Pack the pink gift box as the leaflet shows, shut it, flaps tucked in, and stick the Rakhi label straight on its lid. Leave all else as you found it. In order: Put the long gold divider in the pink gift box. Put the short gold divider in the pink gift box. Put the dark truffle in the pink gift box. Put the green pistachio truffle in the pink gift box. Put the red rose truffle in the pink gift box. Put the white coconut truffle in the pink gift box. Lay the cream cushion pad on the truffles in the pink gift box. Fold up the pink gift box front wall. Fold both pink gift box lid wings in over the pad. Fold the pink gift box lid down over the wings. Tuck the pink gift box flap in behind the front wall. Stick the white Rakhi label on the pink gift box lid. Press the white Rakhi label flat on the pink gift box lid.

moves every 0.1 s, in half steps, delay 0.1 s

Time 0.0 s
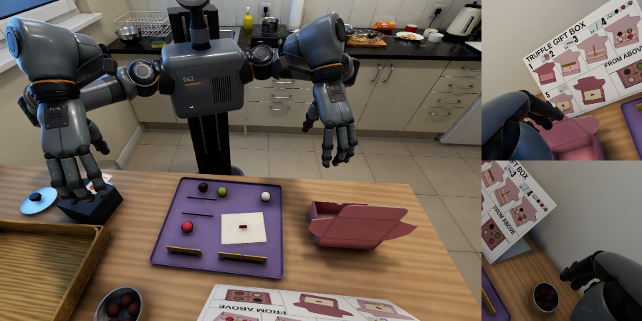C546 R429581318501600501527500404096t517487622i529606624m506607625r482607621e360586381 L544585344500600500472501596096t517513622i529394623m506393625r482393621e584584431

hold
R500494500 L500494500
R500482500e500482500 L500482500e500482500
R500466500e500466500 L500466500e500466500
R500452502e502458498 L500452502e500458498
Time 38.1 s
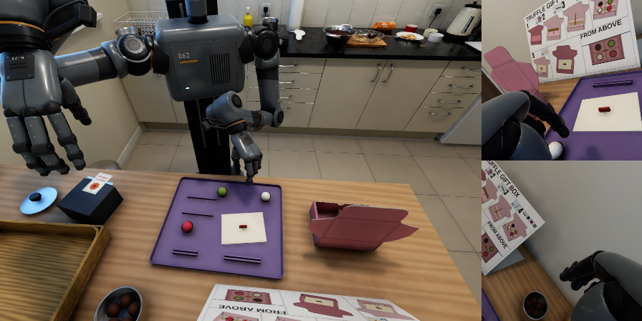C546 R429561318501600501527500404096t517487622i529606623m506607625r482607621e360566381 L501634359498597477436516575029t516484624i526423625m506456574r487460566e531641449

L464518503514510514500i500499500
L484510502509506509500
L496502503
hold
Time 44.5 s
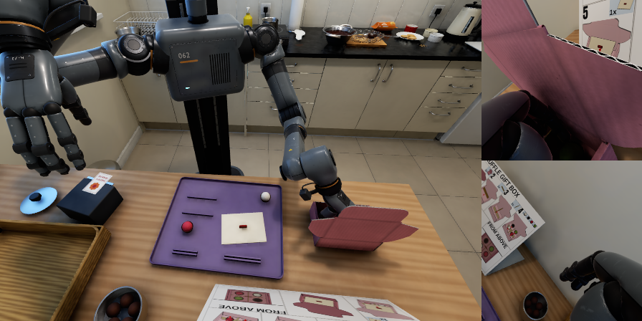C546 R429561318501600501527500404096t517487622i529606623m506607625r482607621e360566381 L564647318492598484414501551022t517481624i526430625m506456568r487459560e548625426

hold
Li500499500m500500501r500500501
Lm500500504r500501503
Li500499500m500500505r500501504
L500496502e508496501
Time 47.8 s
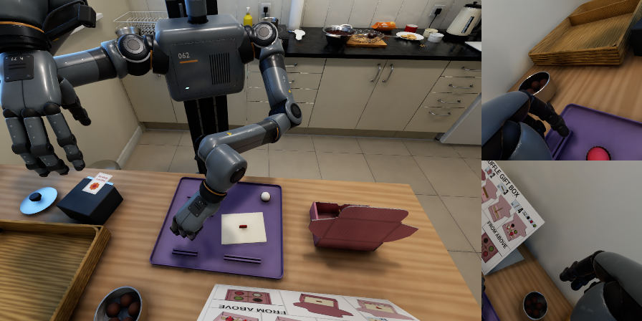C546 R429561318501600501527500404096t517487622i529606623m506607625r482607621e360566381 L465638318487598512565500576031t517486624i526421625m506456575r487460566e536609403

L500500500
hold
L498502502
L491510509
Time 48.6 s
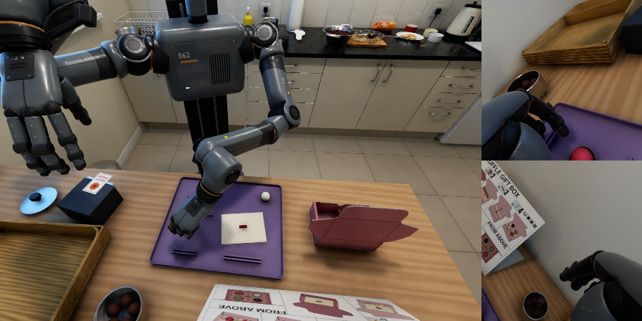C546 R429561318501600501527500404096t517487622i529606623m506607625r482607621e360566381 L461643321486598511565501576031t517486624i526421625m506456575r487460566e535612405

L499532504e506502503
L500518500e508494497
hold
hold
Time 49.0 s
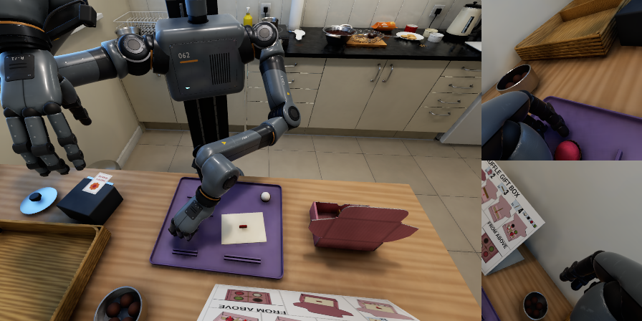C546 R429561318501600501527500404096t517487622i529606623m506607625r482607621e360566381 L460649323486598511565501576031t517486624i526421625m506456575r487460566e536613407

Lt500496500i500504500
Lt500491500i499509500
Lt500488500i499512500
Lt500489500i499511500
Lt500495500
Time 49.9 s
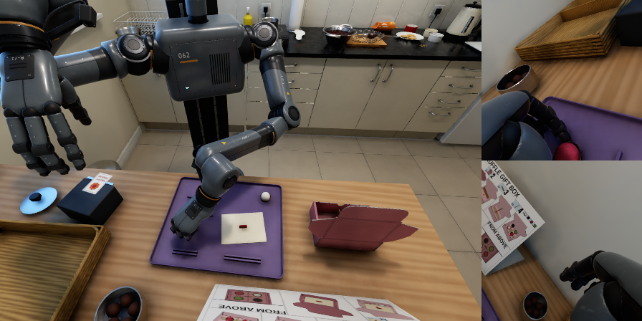C546 R429561318501600501527500404096t517487622i529606623m506607625r482607621e360566381 L460649322486598511565501576018t516479624i525432625m506456573r487460565e536613407

Lm500500497r500500497
hold
L500494500
L502478500t501494499m500500498r500499498
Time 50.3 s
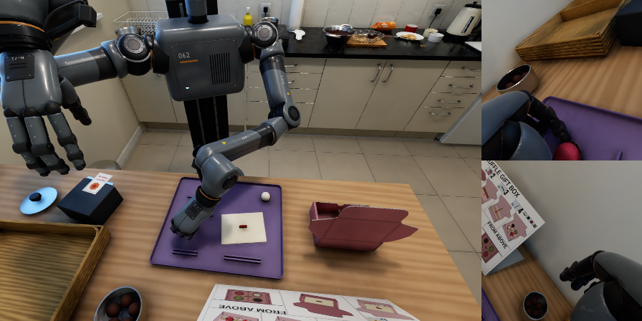C546 R429561318501600501527500404096t517487622i529606623m506607625r482607621e360566381 L460649323486598511565501576017t516478624i525432625m506456570r487460562e536613407

L504456499
L506426501500502500500
L510404501
L518392500500502500500
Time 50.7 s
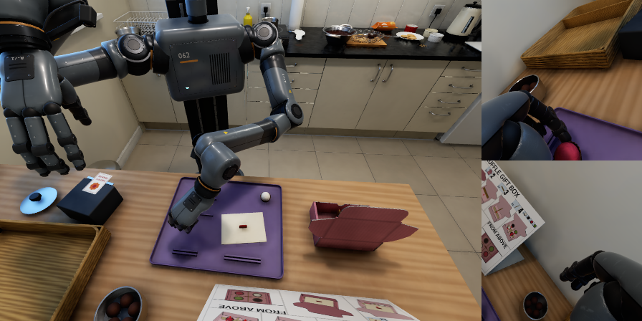C546 R429561318501600501527500404096t517487622i529606623m506607625r482607621e360566381 L461636322486598510566501575017t516478623i525432625m506456568r487459560e537610405

L526390500502504500500
L543392502502506500500
L559402504500506502500
L582420509498508502500
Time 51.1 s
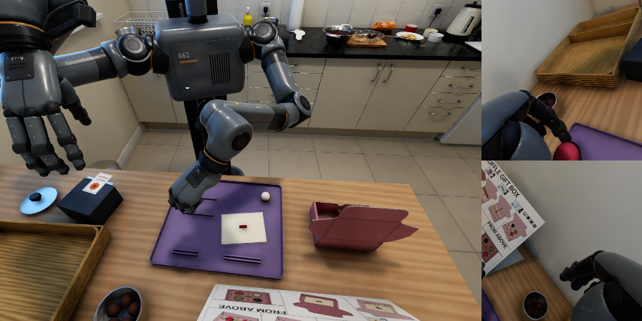C546 R429561318501600501527500404096t517487622i529606623m506607625r482607621e360566381 L467615323487598511568501574017t516478623i525432625m506456568r487459560e541602401

L599440515498508502500
L610466519501508504500
L616488524501508504500
L617504526500506502500
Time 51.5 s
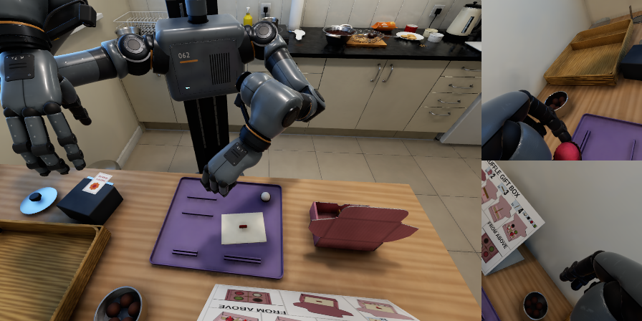C546 R429561318501600501527500404096t517487622i529606623m506607625r482607621e360566381 L490601326484598510572504569017t516478623i525432625m506456568r487459560e552598404

L617514526500506502500
L617522526501504504500
L617526526501504504500
L616528522
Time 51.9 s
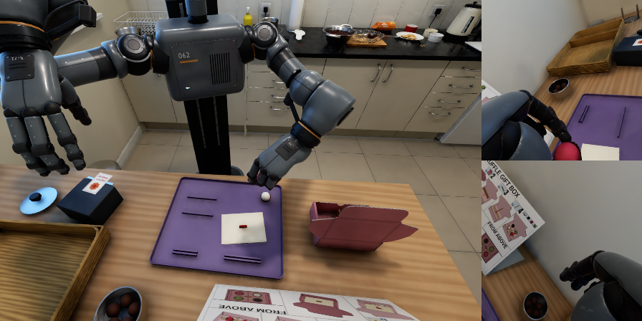C546 R429561318501600501527500404096t517487622i529606623m506607625r482607621e360566381 L515604332482598510574507567017t516478623i525432625m506456568r487459560e564601415

L615530516
L614534508502502498500
L611536501501502496500
L610544489501502496500
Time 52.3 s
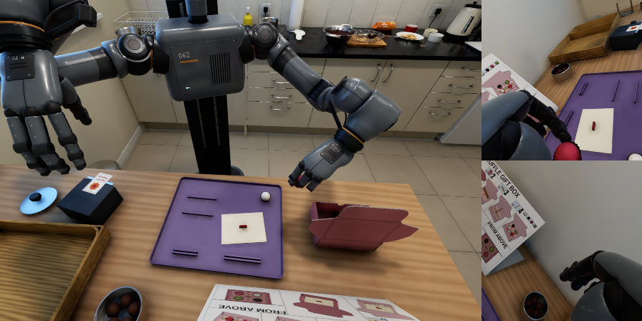C546 R429561318501600501527500404096t517487622i529606623m506607625r482607621e360566381 L541611335483598511576506565017t516478623i525432625m506456568r487459560e571602425

L598552480503502494500
L581562475503502494500
L559568474501502494500
L534560481501500494500
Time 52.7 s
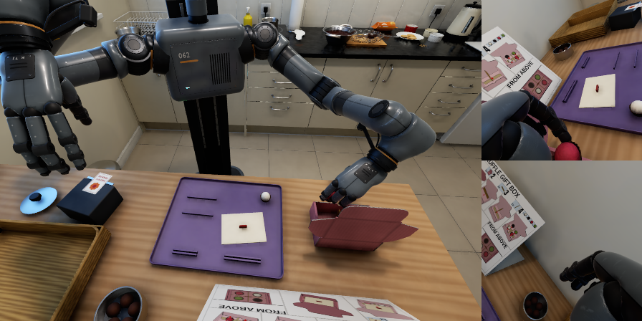C546 R429561318501600500527500404096t517487622i529606623m506607625r482607621e360566381 L561624331486598513577503564017t516478623i525432625m506456568r487459560e572599423

L513542490
L504520497
hold
L498500500
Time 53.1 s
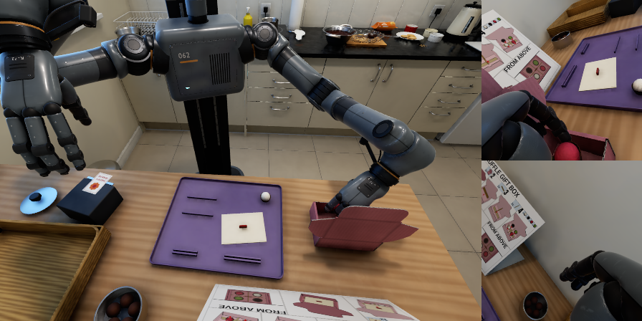C546 R429561318501600501527500404096t517487622i529606623m506607625r482607621e360566381 L565631329488598513577501564017t516478623i525432625m506456568r487459560e570599421

hold
hold
L500502500
L500514500
L502528502500502500500
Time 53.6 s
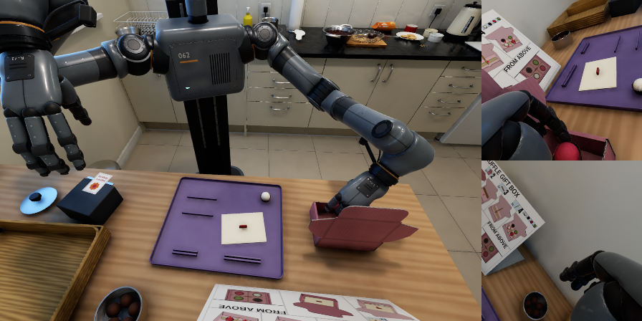C546 R429561318501600501527500404096t517487622i529606623m506607625r482607621e360566381 L564631329488598513577501564017t516478623i525432625m506456568r487459560e570599421

L502540502
L502548500
L500546500
L498538500
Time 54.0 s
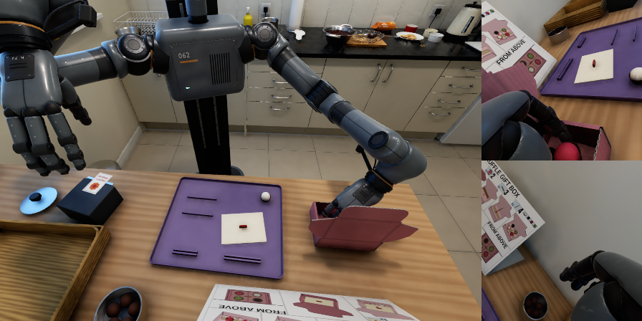C546 R429561318501600501527500404096t517487622i529606623m506607625r482607621e360566381 L565640329488598513577501563017t516478623i525432625m506456568r487459560e569602421

L496528501
L496522501t501496499i499505499
L498510500t501499500i500502500
Lt500501500i500499500
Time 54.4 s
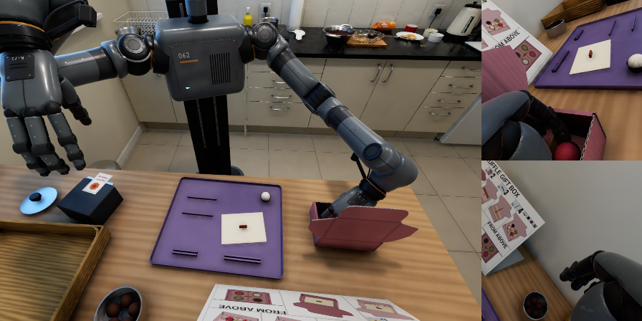C546 R429561318501600501527500404096t517487622i529606623m506607625r482607621e360566381 L564647329488598513577501563017t516478623i525432625m506456568r487459560e568604421

Lt500501500i500499500
Lt500502500i500498500
L500500500
hold
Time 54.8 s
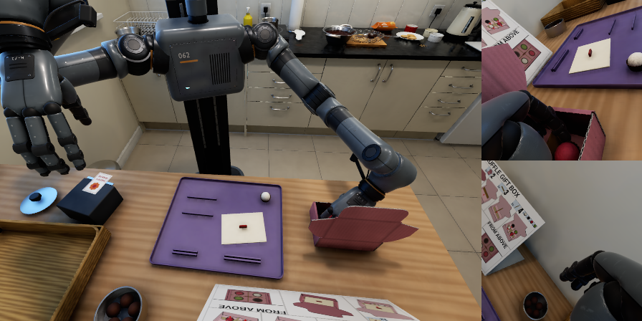C546 R429561318501600501527500404096t517487622i529606623m506607625r482607621e360566381 L564647329488598513577501563019t516479623i526431625m506456568r487459560e568604421

Lt500499500i500498500m500500501r500500501
Lm500500504r500501504
Lm500500505r500501505
Lm500500505r500501504
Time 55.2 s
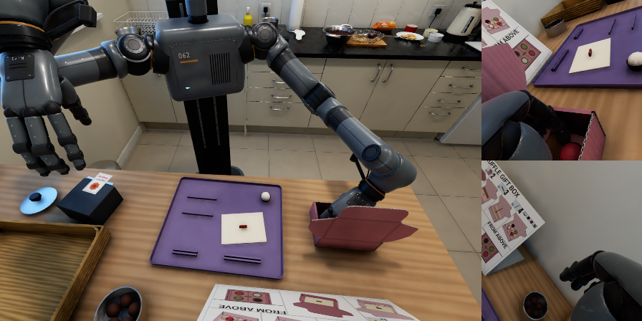C546 R429561318501600501527500404096t517487622i529606623m506607625r482607621e360566381 L564647329488598513577501563021t516480623i526429625m506456569r487459562e567604421

Lr500500503
Lm500500502
hold
L500498500
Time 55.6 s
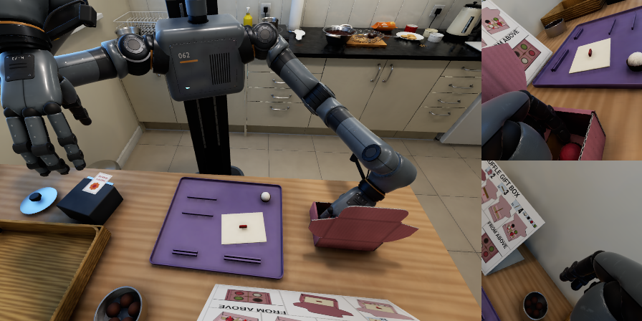C546 R429561318501600501527500404096t517487622i529606623m506607625r482607621e360566381 L564647329488598513577501563021t516479623i526428625m506456574r487460566e567604421

L502486502
L506468501
L504446499
L496434503500502500500t500501500i500499500
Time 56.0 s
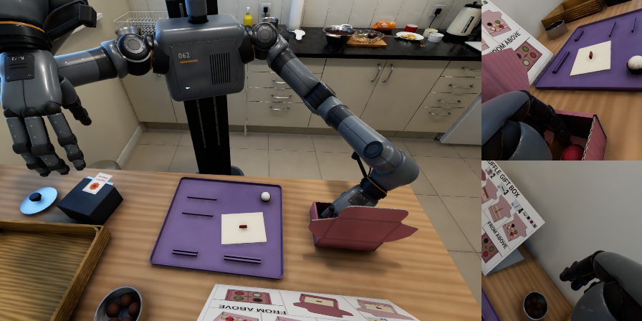C546 R429561318501600501527500404096t517487622i529606623m506607625r482607621e360566381 L564645330488598513577501563021t516479623i526428625m506456575r487460567e568603421

L473444510500512500500
L446462520502524498500t500502500i500498500
L417480526502534498500t500503500i500498500
L397498528500540498500t500502500e490514497
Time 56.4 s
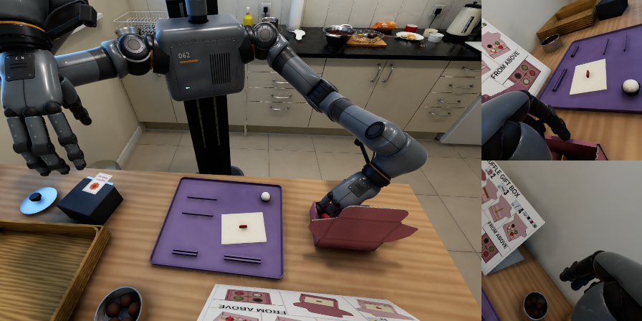C546 R429561318501600501527500404096t517487622i529606623m506607625r482607621e360566381 L559632332491599514583500556022t516480623i526427625m506456575r487460567e569601421

L387510528500540498500t500503500i500497500
L386514526500540500500i500498499
L394518523500538502500t500504500i500496499
L408518519502534502500t500502500i500498500
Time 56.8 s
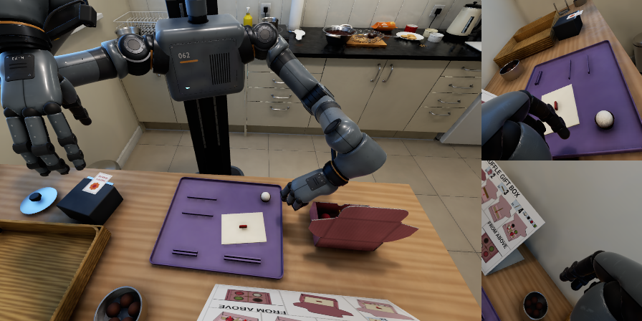C546 R429561318501600501527500404096t517487622i529606623m506607625r482607621e360566381 L535633338497599516596498529026t516483623i526424625m506456575r487460567e566605420

L435518513503526504500t500503500i500497500
L459516508501518504500t501502500
L480510505501510504500i500499500
L496502503500504502500
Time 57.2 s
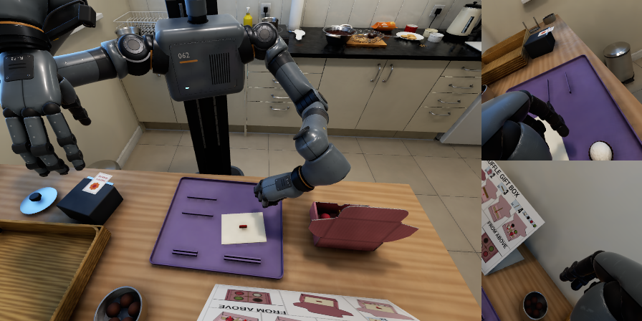C546 R429561318501600501527500404096t517487622i529606623m506607625r482607621e360566381 L520637341499599517600500508031t516486623i526421625m506456575r487460567e560607416

hold
hold
L500508512
L498520529
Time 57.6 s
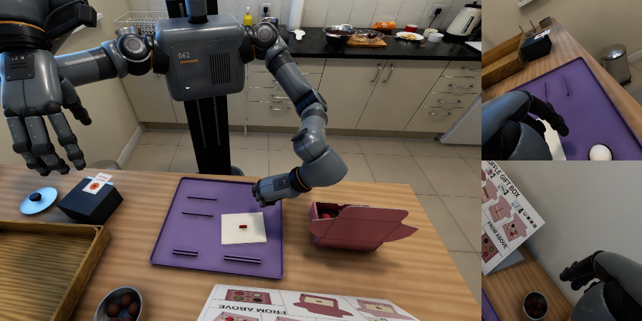C546 R429561318501600501527500404096t517487622i529606623m506607625r482607621e360566381 L520638341498598517600501506032t517487623i526421625m506456575r487460567e560607416

L499532538
L501538538
L501540522
L499536506
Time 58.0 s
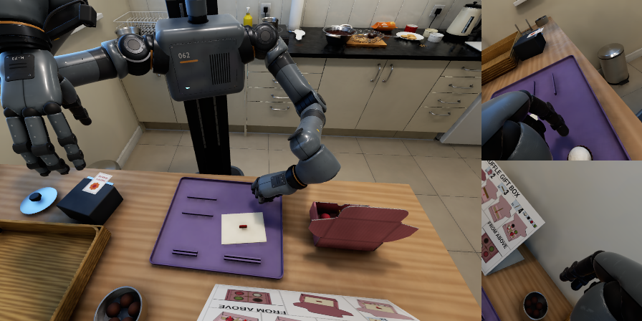C546 R429561318501600501527500404096t517487622i529606623m506607625r482607621e360566381 L519644348498599517600501507032t517487623i526421625m506456575r487460567e562612423

L498520500
hold
hold
Lt500494500i500505500
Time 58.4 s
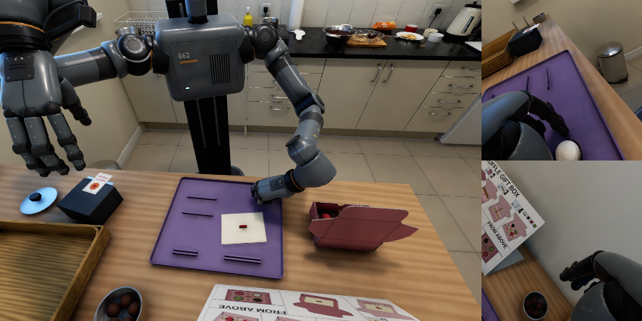C546 R429561318501600501527500404096t517487622i529606623m506607625r482607621e360566381 L519649349498598517600501507032t517487623i526421625m506456575r487460567e562614424

Lt500488500i499511500
Lt500488500i499512500
Lt500489500i499511500
Lt500500499i500502499
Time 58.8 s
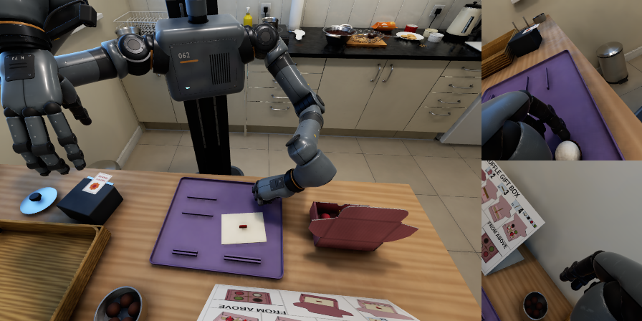C546 R429561318501600501527500404096t517487622i529606623m506607625r482607621e360566381 L519649349498598517600501506021t517479624i526428625m506456575r487460567e562614424

Lt501499499i500503499m500500497r500500497
hold
Lt501493499i500506499m500500497r500500497
Lm500500497r500500497
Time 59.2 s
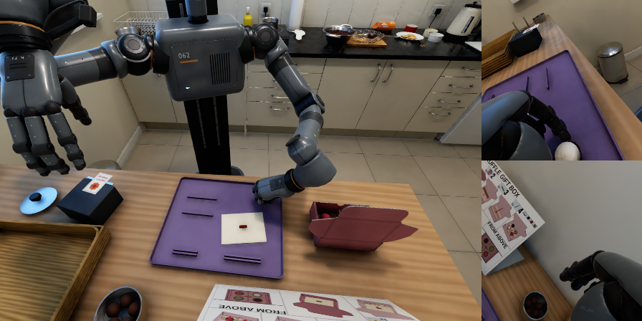C546 R429561318501600501527500404096t517487622i529606623m506607625r482607621e360566381 L519649349498598517600501506018t517478623i526431625m506456573r487459564e562614424

Lm500500497
Lm500500497r500499498
L500490500t500495500
L502474500
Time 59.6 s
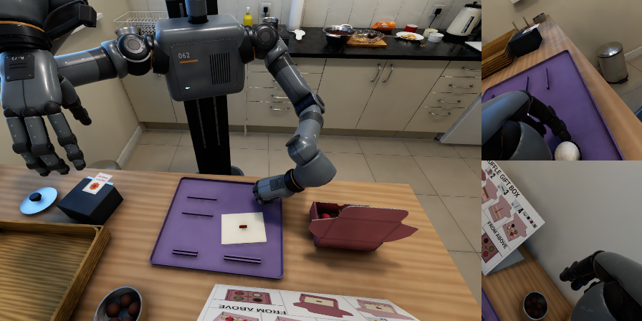C546 R429561318501600501527500404096t517487622i529606623m506607625r482607621e360566381 L519649349498598517600501507017t517477623i526431625m506456569r487459561e562614424

L502448500500498500500
L502422500500496500500
L503402495498494502500
L507392495498492502500
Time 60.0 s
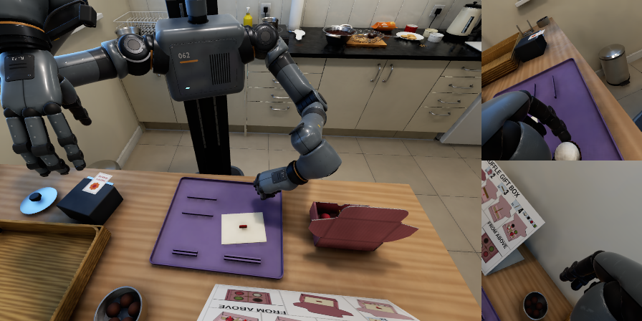C546 R429561318501600501527500404096t517487622i529606623m506607625r482607621e360566381 L520640349498599517600501508017t516477624i525431625m506456568r487459561e563611423

L521390489497486505500
L542402484493476505500
L566436481491468505500t502494499r500500499
L590486477490466503500
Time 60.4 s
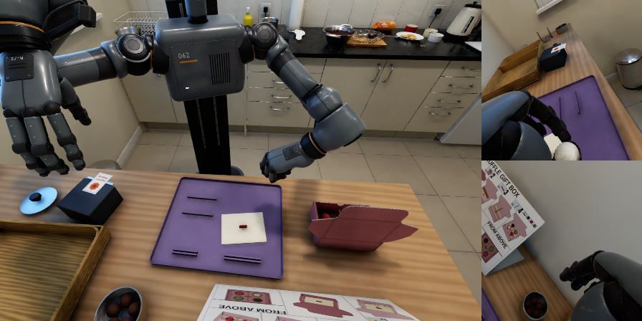C546 R429561318501600501527500404096t517487622i529606623m506607625r482607621e360566381 L524615346494599512598504520017t516477624i525431625m506456568r487459561e567604421

L604524478494468499500
L606542479499472494500
L606544479503476492500
L602540476505480489500
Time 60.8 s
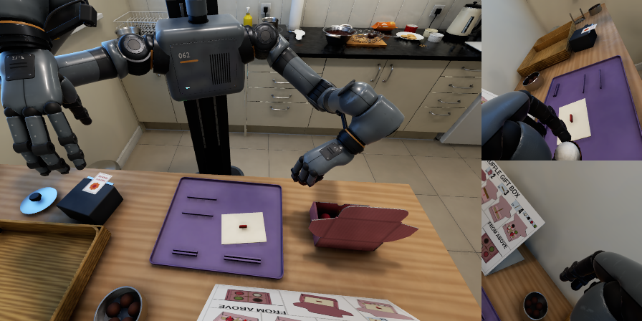C546 R429561318501600501527500404096t517487622i529606623m506607625r482607621e360566381 L546617341492599506590505542017t517477624i526431625m506456568r487459560e573603427

L601538472509480489500
L601534468511482488500
L590528465511484490500
L578524463511486492500
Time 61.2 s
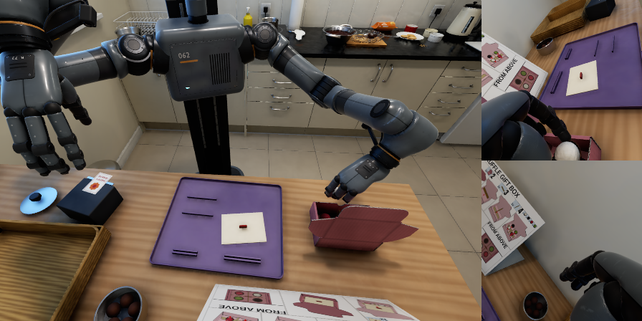C546 R429561318501600500527500404096t517487622i529606623m506607625r482607621e360566381 L569625336497599512583496556017t517477624i526431625m506456568r487459560e573598424

L558522470511490492500
L535520477507492493500
L518516485503494495500
L507508495
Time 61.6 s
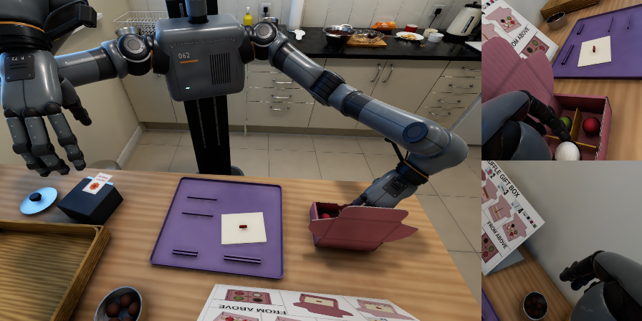C546 R429561318501600501527500404096t517487622i529606623m506607625r482607621e360566381 L582630329499598520577488562017t517477624i526431625m506456568r487459560e569589413

L502502500
hold
hold
L500514500
